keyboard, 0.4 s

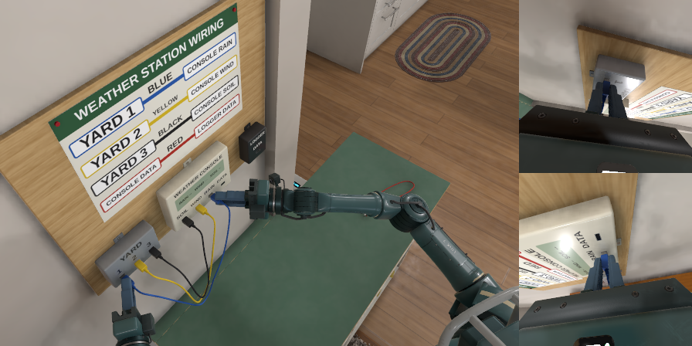R -104 863 601, -100 1 6, 1 100 0, 12. L -290 863 371, -27 0 96, 0 -100 0, 12. Base. Camera 1304, -1 79 62, 100 1 0

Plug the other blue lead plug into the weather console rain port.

R> a8 f1 w10 x12 L> a9 f4 w7 x11
